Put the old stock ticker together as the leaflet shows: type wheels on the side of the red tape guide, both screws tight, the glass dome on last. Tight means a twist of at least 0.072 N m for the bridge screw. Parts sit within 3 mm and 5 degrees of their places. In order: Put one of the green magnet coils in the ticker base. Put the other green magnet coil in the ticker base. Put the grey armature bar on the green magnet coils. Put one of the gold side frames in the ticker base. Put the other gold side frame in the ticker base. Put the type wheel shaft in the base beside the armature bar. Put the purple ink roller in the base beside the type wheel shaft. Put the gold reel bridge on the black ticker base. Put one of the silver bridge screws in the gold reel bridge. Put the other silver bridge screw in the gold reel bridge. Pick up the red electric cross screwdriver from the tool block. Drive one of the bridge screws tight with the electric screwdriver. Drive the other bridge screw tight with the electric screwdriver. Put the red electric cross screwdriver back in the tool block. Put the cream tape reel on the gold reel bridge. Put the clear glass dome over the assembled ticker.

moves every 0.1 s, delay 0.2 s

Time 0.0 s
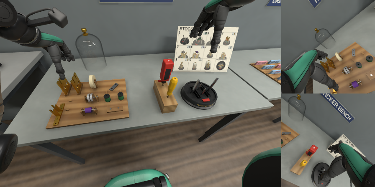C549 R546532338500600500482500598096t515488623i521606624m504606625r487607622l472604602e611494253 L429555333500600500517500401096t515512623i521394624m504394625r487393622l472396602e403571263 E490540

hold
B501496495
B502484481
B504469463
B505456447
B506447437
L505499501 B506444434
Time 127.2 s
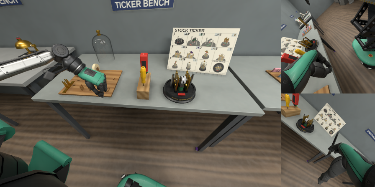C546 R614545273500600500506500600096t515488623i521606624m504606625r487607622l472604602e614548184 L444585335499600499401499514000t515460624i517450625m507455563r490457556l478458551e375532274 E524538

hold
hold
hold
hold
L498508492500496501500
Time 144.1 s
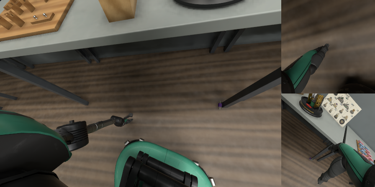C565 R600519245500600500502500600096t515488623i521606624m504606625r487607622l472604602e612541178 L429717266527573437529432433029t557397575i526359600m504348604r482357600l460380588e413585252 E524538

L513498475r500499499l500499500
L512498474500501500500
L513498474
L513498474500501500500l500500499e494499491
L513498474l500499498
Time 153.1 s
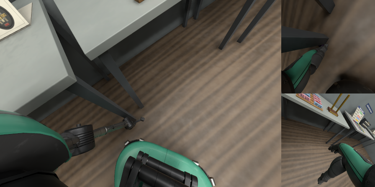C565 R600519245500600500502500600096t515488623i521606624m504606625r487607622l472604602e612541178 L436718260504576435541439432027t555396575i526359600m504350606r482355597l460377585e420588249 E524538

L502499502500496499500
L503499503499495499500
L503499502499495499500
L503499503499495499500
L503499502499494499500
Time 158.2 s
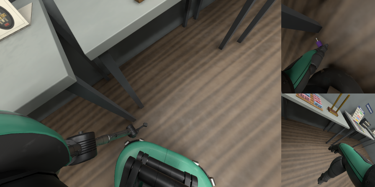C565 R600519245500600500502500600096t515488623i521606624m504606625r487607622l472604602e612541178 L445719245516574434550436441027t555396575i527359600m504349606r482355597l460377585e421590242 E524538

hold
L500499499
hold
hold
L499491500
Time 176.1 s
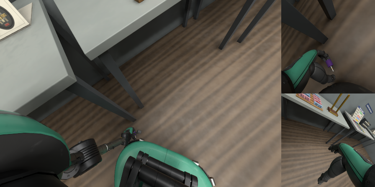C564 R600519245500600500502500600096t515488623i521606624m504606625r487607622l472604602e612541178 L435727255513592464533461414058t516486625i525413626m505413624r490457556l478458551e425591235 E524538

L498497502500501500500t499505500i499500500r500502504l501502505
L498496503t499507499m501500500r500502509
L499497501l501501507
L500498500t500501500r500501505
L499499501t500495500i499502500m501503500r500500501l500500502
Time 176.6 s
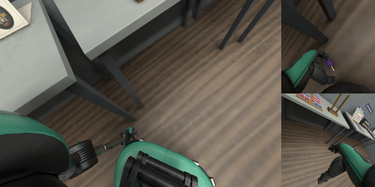C565 R600519245500600500502500600096t515488623i521606624m504606625r487607622l472604602e612541178 L435725255513592464532462413063t515491624i525413626m505413625r490460564l479461557e422590233 E524538

L499499502t501491500i498504500m501505500r500500497l500500498
L499500503t501486499i498507500m501507499
L499500503t501491499i499504500m501505499r500500497l501500497
L499501502t499505500m501502500r500500502l500500502
L499501502t499503501i499501500m501500501r500500504
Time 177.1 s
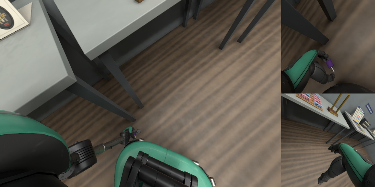C565 R600519245500600500502500600096t515488623i521606624m504606625r487607622l472604602e612541178 L434725256513592464532461414045t516479624i524419626m505419624r490460562l479461556e422590234 E524538

L499501502499500499500t499505501i499503500m501502501r500500502l500500502
Lt500500499i499501500m501500501r500500502l500500501
L499501502t500495499i499503499m501502499r499500500
L499501502t501490498i499504499m501504499r500500497l500500498
L499501503t501486498i498507499m501506498r500500497l501500497
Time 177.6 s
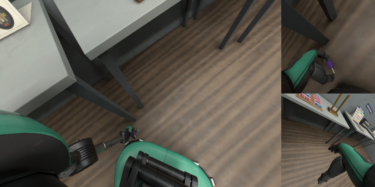C565 R600519245500600500502500600096t515488623i521606624m504606625r487607622l472604602e612541178 L434726257514592463532460414047t515483624i525420626m505420625r490460566l478461559e423590236 E524538

L499500502t501491499i499504500m501503500r500500497l501499497
L499500502t500493499i499504500m501503500r500500497l501499498
L499501502t499500500i499501500m501500500l501499498
Lt500498499i499502499m501501499r500500497l500500498
L500501502t500498499i499502499m501501499l500500498
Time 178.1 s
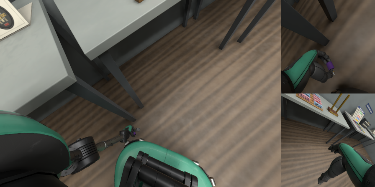C565 R600519245500600500502500600096t515488623i521606624m504606625r487607622l472604602e612541178 L433726258514592463532460414029t516469622i524426625m505426624r490460561l479460555e424591237 E524538

Lt501491498i498509499m501508499r500499497l500500498
Ll500499498
Lr500499498l500499498
L500501499r500499499
L501502497t500496500i499504500m501503500l500499499
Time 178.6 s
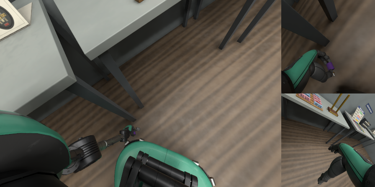C565 R600519245500600500502500600096t515488623i521606624m504606625r487607622l472604602e612541178 L433727259514592463532460414025t516468622i524429625m505429624r490459557l478459552e425591238 E524538

L502501496t500498500i499502499m501501500r499499499
L502500495t500500501i499501499
L501500494t500502500m501500500r500499501l501501501
L502500493t500503500i499500500r500500503l501501502
L503500493m501499500r500501504l501501503
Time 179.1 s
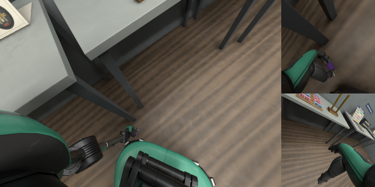C565 R600519245500600500502500600096t515488623i521606624m504606625r487607622l472604602e612541178 L434727257514592463532460414026t516470623i524429625m505429624r490458556l478458551e426591237 E524538

L503499494t500503501l500501503
L502500495t499505501i499501500m501501501r500501504l500501504
L500500496
L501500498i499502500m501502501
Lr500500502l500500502
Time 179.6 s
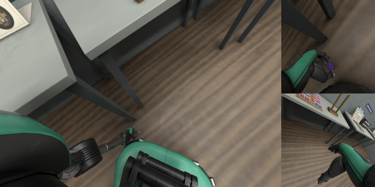C565 R600519245500600500502500600096t515488623i521606624m504606625r487607622l472604602e612541178 L435727254514592463532460414032t515476624i525428625m505428625r490459562l478460556e426591235 E524538

Lt500501500i498502500m502501500r500500502
Lt500496500i499500500m501501500r500501503l501501502
Lm501500500
Lt500496500r500500501
Lt500496500
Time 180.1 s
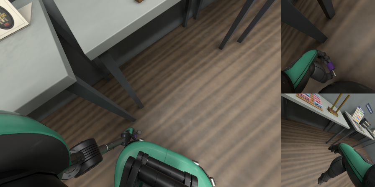C565 R600519245500600500502500600096t515488623i521606624m504606625r487607622l472604602e612541178 L435727254514592463532460414030t515474624i525429625m506429626r490460566l479461559e426591235 E524538

Lt500496500i499500500
hold
Lt500497500
Lt500497500
Lt500501500i499502500
Lt500497499i499504500m500504499r500500499
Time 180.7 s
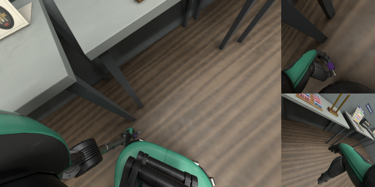C565 R600519245500600500502500600096t515488623i521606624m504606625r487607622l472604602e612541178 L435727254514592463532460414026t515469624i525428626m506428626r490460566l479461559e426591235 E524538

Lt501493498i498506499m500506498r500500497l500500497
Ll501500497
Li499504499m501504499r500500497
Lr500500497l501499497
hold
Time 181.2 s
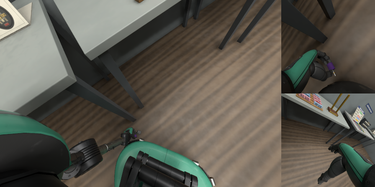C565 R600519245500600500502500600096t515488623i521606624m504606625r487607622l472604602e612541178 L435727254514592463532460414024t515469624i524430626m505430625r490460563l479461557e426591235 E524538

Lr500500497l500500498
Lr500499497l500500498
hold
hold
Lt500495498i499503499m500502499r500500499
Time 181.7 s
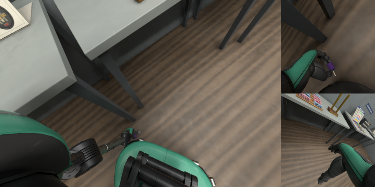C565 R600519245500600500502500600096t515488623i521606624m504606625r487607622l472604602e612541178 L435727254514592463532460414024t515469624i525430626m506430625r490459559l479460553e426591235 E524538

Lt500499500i500501500m500501500r500501500
Lt500501500i500499500m500499500r500500501l500500501
Lt500502500i500498500m500498500
Li500498500
hold
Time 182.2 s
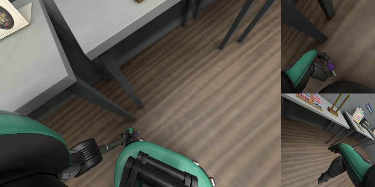C565 R600519245500600500502500600096t515488623i521606624m504606625r487607622l472604602e612541178 L435727254514592463532460414027t515470624i525428626m506428626r490460559l479460553e426591235 E524538

hold
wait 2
L500501500
hold
L500502501
L499501501
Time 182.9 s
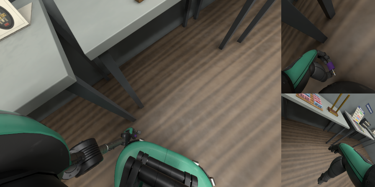C565 R600519245500600500502500600096t515488623i521606624m504606625r487607622l472604602e612541178 L435728254514592463532460414029t515471624i525427626m506427626r490459559l479460554e427591235 E524538

L500501502i499499500
L499501502
L500501502m501500500
L499501501
L499501501
